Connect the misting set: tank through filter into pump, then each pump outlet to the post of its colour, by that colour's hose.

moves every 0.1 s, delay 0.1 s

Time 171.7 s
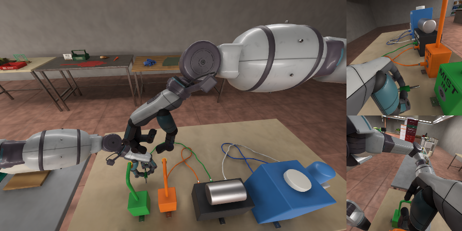C541 R489575299501592462400500497010t524537634i526580635m509555593e628526325 L467667325513592463405500467003t524459632i527429635m509445579e352567280

L497506486499504500500i501506497m500499499
L499505491t501495498i501505497
Lt500497499i500503498
L500500500t500498499i500502499m500501501
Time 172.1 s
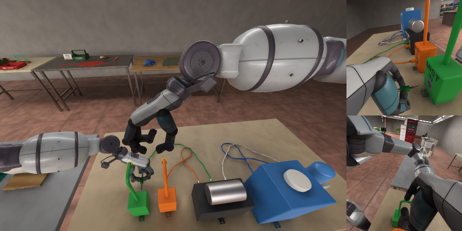C541 R489574299501592462400500497010t524537634i526580635m509555593e628526325 L465668319510592461403500475003t524459633i527429635m509444578e351569278

Lm500501502
L501500499
L501500493m500500502
L501500487
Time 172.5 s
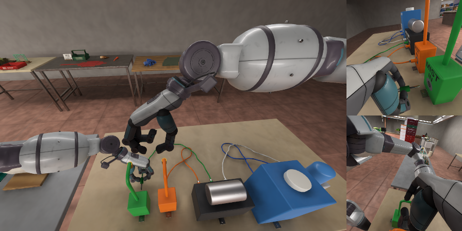C541 R489575299501592462400500497010t524537634i526580635m509555593e628526325 L465668319510592461403500475003t524460633i527428635m509445580e351568278

L501500485e496496495
L502499485e496495496
L502499487
L502500490
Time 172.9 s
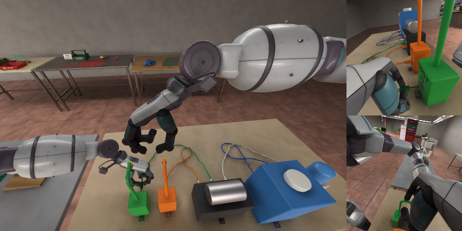C541 R489574299501592462400500497010t524537634i526580635m509555593e628526325 L465668313510592461403500475003t524460633i527428635m509445581e349567276

L501500495
hold
hold
hold
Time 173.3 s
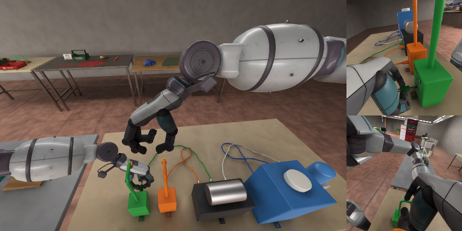C541 R489574299501592462400500497010t524537634i526580635m509555593e628526325 L466668310510592461403500475003t524460633i527428635m509445581e349567275

L500500497t501495498i501505498m500500501
L501500494t501491497i501509496
L501500493t502489496i502510495m500500499
L500500494t502488495i502511494m500500498
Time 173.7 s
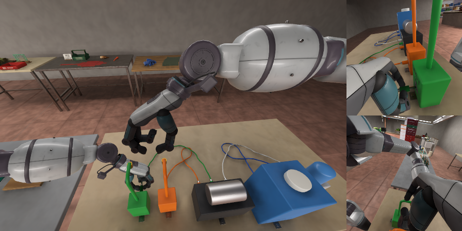C541 R489574299501592462400500497010t524537634i526580635m509555593e628526325 L466668309510592461403500475002t524459632i527429635m509445582e348567274

L500501493500500500500t503486494i503513493
L501501490t503484492i503516491m500500498
L500501488t504482491i504518490
L499500490t504480489i502520488
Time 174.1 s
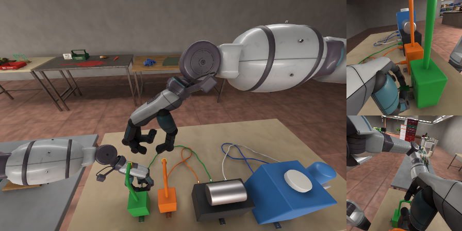C541 R489575299501592462400500497010t524537634i526580635m509555593e628526325 L466668307510592461403500475000t523458632i532429635m509445579e348567273

L499499489t505478488i501522486
L501499488
L503500486t506479489
L504501484
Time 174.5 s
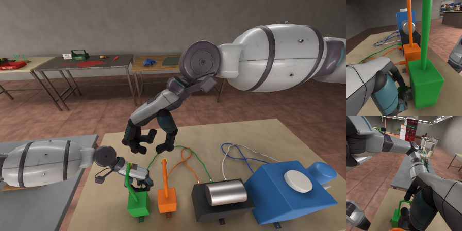C541 R489575299501592462400500497010t524537634i526580635m509555593e628526324 L466667305510592461403500475000t520457632i527429635m509445579e347567271

L502501482e498498497
L501502481
L500501487
hold
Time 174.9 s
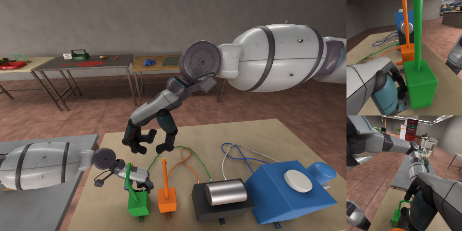C541 R489575299501592462400500497010t524537634i526580635m509555593e628526325 L466667303510592461403500474000t519457631i527429635m509445579e347566271

hold
hold
L500501493
L500501497
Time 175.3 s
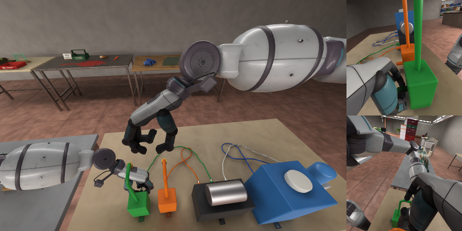C541 R489575299501592462400500497010t524537634i526580635m509555593e628526324 L466667302511591461403500475000t519457631i527429635m509445579e347566271

L500501500
L500501502501500500500
L500501502
Lt506480489i504520487
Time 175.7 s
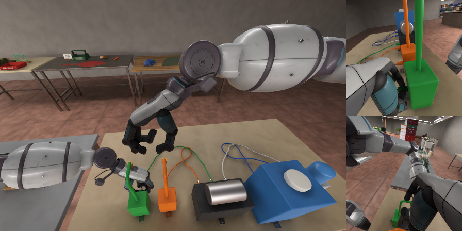C541 R489574299501592462400500497010t524537634i526580635m509555593e628526325 L467668304510592461403500475000t521457632i527429635m509445579e347567272

hold
Lt506478488i504521486
Lt505482491i503518489m500499498
L500501502t505486493i502515491
Lt505484492i503516490m500499499
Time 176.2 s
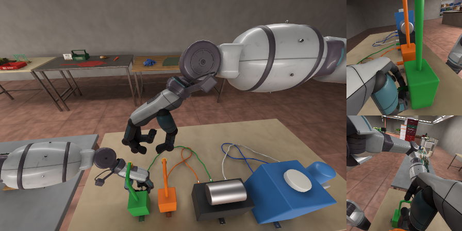C541 R489574299501592462400500497010t524537634i526580635m509555593e628526325 L466668304510592461403500475000t521457632i528429635m509444578e347567272

Lt505482490i503518489
Lt505479489i504520488m500500501
Lt506478488i505521487
hold
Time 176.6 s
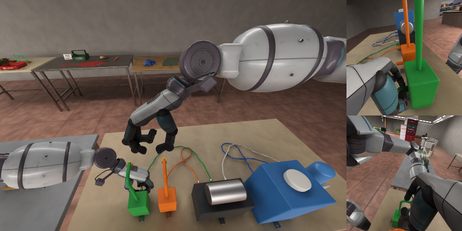C541 R489574299501592462400500497010t524537634i526580635m509555593e628526325 L467668304510592462403500475001t521458632i528430635m509443577e347567272

Lt504483491i503516490
L499500502t502494497i502506497
Lt501500500i501500500
L500499502t501501500i501499500
L500499501
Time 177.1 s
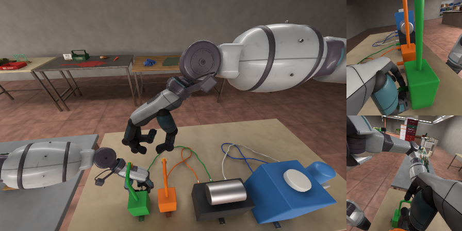C541 R489574299501592462400500497010t524537634i526580635m509555593e628526325 L466668304510592462403500475003t521459632i528429635m509444578e347567272

L500499500t500501500i500499500
Lt500503499i500497499
L500499499t501506500i499492499m500501504
Lt502505501i498492500m500501507
Lt502502501i498495500m500500507
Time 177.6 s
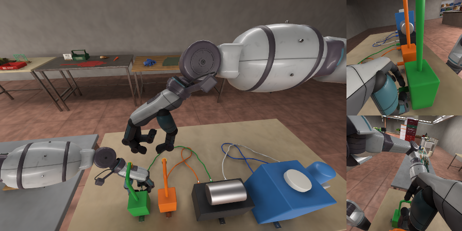C541 R489574299501592462400500497010t524537634i526580635m509555593e628526325 L467667304510592462403500475008t521463632i528425634m509444579e347567272

Lt502499501i499499501m500500507
L500498501t501500500i499498500m500500507
L498488505m500501506
L496476510t500501500m500501504e497487499
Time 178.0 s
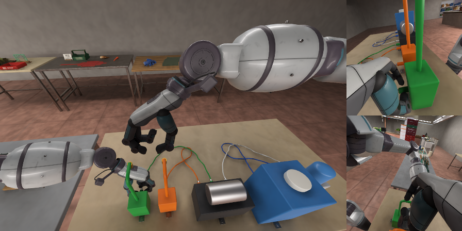C541 R489574299501592462400500497010t524537634i526580635m509555593e628526325 L467667304510592461403500475012t524464633i526420635m509445588e347566272

L491467515e495482496
L486464520m500500501e494483493
L479465524e493484490
L472469526
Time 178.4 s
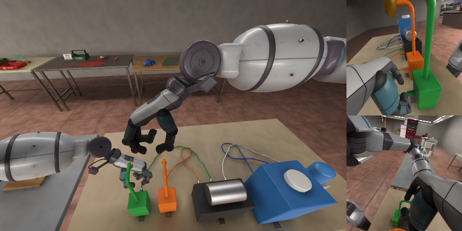C541 R489574299501592462400500497010t524537634i526580635m509555593e628526325 L463654310510592462403501475013t524465633i526418635m509446592e344560270

L469474528
L468479528
L471485525
L477491521
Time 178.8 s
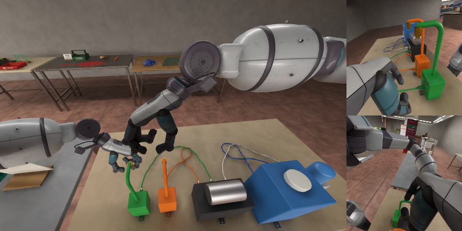C541 R489574299501592462400500497010t524537634i526580635m509555593e628526325 L450642322511592462403501475013t524465633i526418635m509445592e342555265

L487497512
hold
hold
hold
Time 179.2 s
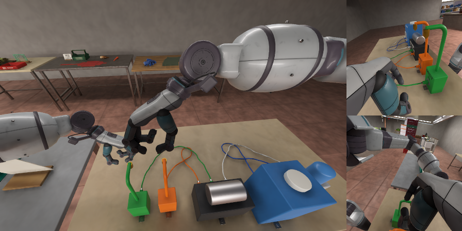C541 R489574299501592462400500497010t524537634i526580635m509555593e628526325 L443640327511592461403500475013t524465633i526418635m509445592e342555264

hold
hold
hold
hold
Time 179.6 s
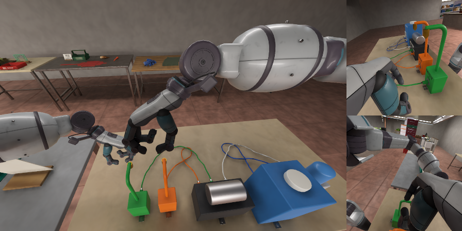C541 R489574299501592462400500497010t524537634i526580635m509555593e628526325 L444640327510592461403500475013t524465633i526418635m509445592e342555265

hold
hold
hold
hold
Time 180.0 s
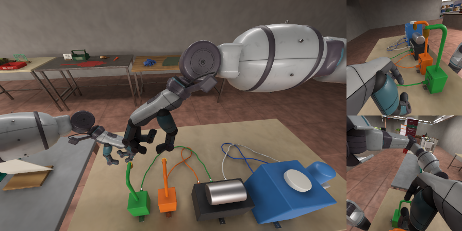C541 R489574299501592462400500497010t524537634i526580635m509555593e628526325 L444640327510592461403500475013t524465633i526418635m509445592e342555265

done
